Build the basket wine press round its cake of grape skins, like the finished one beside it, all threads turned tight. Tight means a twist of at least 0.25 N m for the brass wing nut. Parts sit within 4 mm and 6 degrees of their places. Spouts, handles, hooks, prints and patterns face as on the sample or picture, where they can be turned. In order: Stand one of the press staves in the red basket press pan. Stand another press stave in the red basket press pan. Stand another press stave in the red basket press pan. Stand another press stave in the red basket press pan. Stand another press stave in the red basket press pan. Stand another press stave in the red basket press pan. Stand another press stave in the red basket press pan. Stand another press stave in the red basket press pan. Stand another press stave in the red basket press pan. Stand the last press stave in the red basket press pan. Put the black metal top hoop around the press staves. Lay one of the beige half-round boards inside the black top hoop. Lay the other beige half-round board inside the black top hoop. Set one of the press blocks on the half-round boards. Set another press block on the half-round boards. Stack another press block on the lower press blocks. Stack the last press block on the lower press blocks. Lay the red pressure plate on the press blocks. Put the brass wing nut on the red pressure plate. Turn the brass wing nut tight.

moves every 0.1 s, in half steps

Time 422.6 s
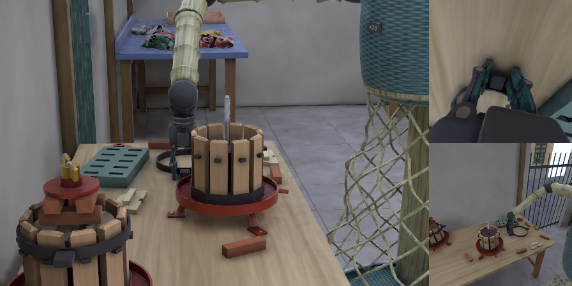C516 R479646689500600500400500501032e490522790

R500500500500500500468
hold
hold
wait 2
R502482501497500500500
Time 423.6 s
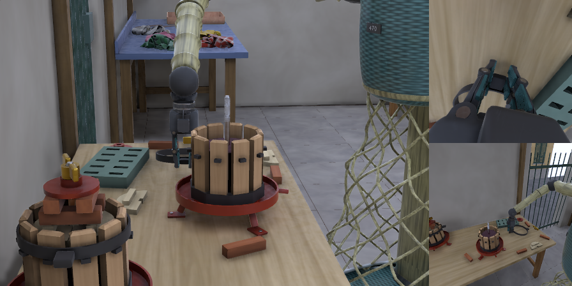C516 R479634690499600492400499501027e492516799

R500390503486500500500e517456563
R501388506484500499500e521462571
R501390508484500499500e522464567
R501394506483500500500e522466559
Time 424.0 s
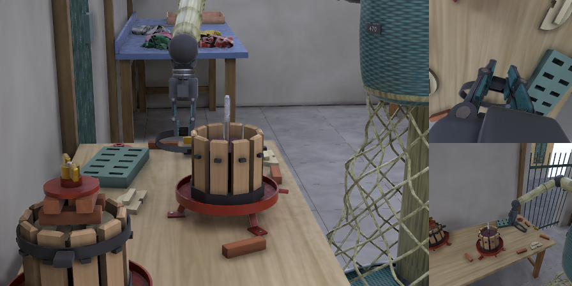C516 R479611692500598481400500501027e496507813

R502406504482500502500e525476559
R500422503483500500500e524486553
R499432502486498500500
R501448496487498501500
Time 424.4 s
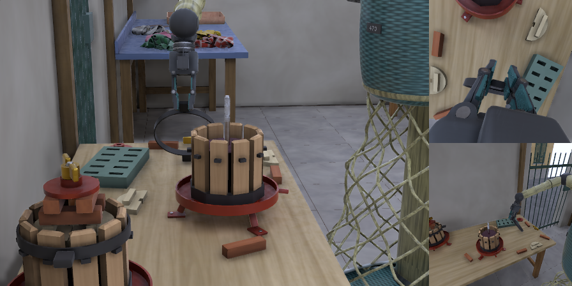C516 R479594693500595468400500501027e501503824

R501460491487500501500
R501468491490500500500
R501472491493500500500
R502474490493500500500
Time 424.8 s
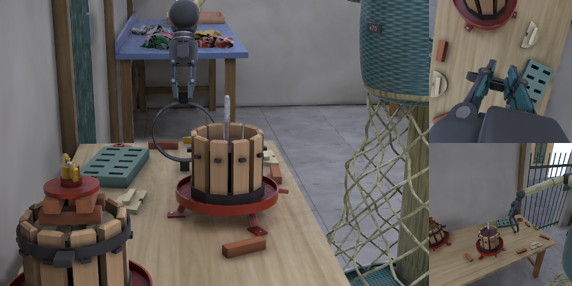C516 R479587691500592460400500500027e503502828

R504472488
R508464486e500496503
R513456482500500500500e497492493
R523448474499498502500
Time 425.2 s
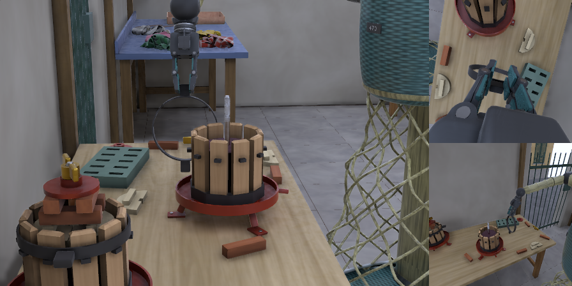C516 R481580688500591458400500501027e503501828

R531438463
R542430451500496500500
R547422443e488462458
R553420439500496500500e487462452
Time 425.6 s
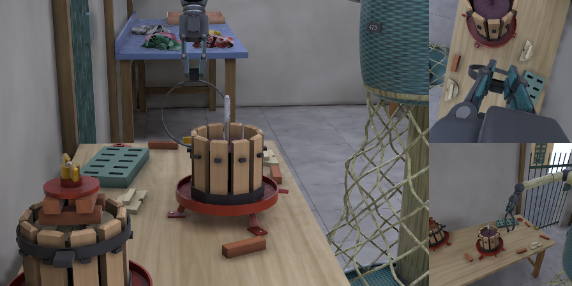C516 R489566678501591458400500498027e501493821

R554420437499496502500e488460450
R552422436499496502500e490456449
R551424438500496500500e491458447
R545432446500496500500
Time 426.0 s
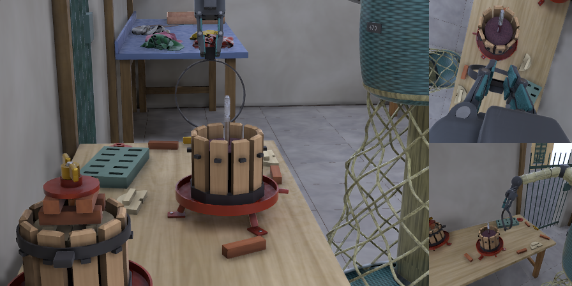C516 R500550665502591458400500496027e498484809

R538444456
R528460471
R518470481
R510484490
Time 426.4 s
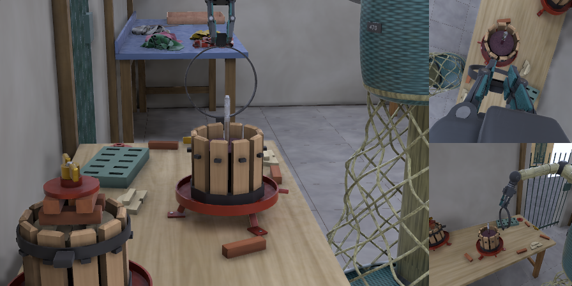C516 R506541658502591458400500495027e498478802

R503494495500498500500
hold
hold
R501502488502502501500
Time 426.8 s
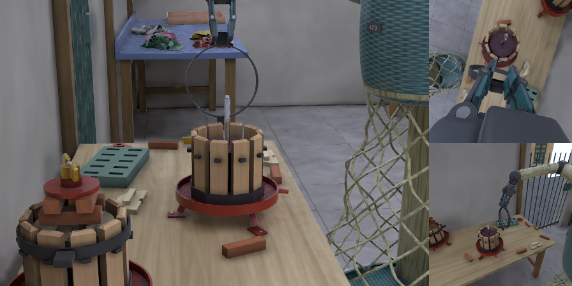C516 R506541657503591458400500494027e498478802

R503508475506502502500
R506514460512500501500e489494439
R507520451514500500500
R505522447513502502500
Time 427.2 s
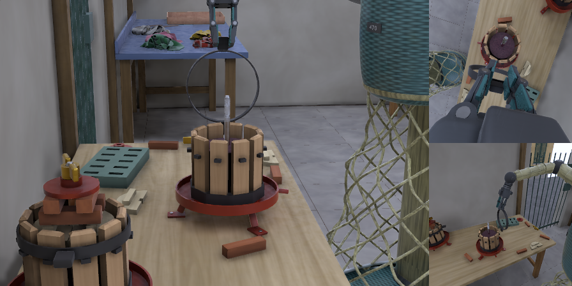C516 R507544650502594465400500494027e496476790

R506520450512502501500
R505520457512500501500
R504522466509500501500e496504446
R502520480
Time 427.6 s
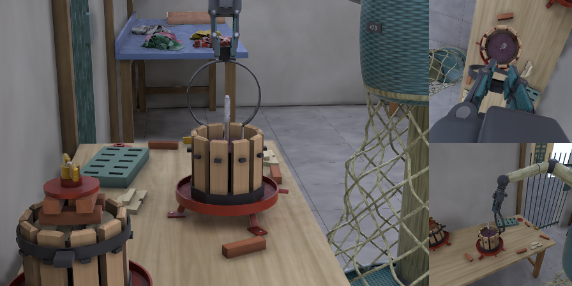C516 R508550640501596473400499495027e495475775

R501516491502500501500
R503506485509500501500
R505502469516502501500
R505506445520500502500e507490410
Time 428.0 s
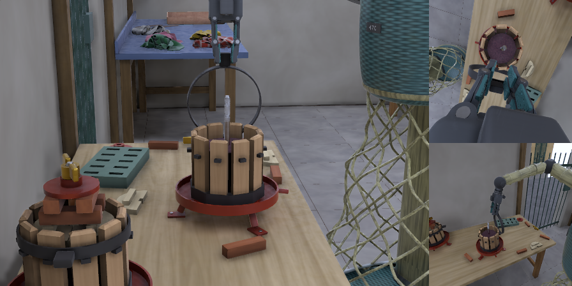C516 R508553636500598479400499495027e495474766

R505512430519500501500
R506520426513500502500
R505526427508500503500e513512409
R506532429e509524421
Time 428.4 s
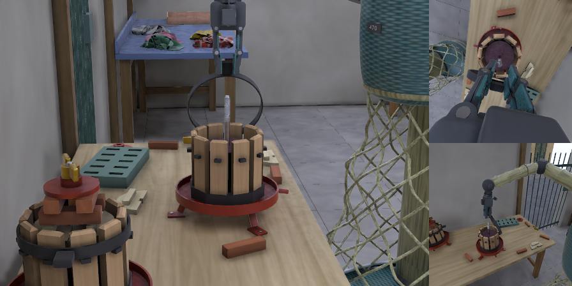C516 R509557621500599490400499495027e498475745

R505540430e509528428
R504544435e510530434
R504550439500498500500e512534435
R505552445504498501500e515534433
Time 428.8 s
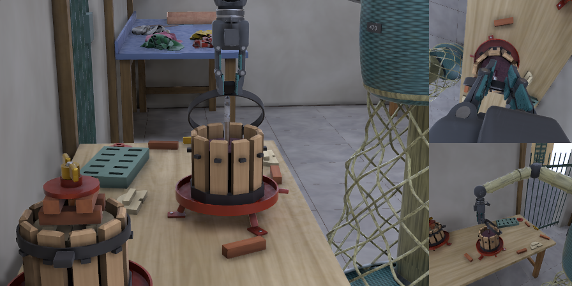C516 R510566606499600491400499495027e500482729

R503552451509500501500e518534432
R502544462509500501500
R502530477506500502500
R502514490503500502500
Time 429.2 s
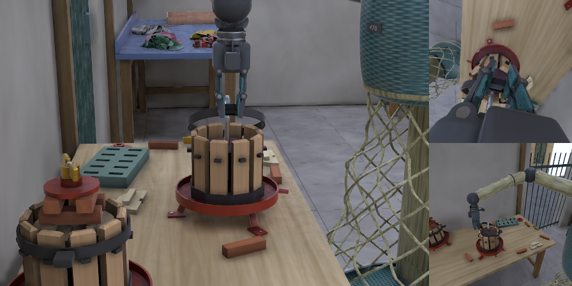C516 R510576598499600497400499494027e504488716

R501502498
hold
hold
R502506497504498501500
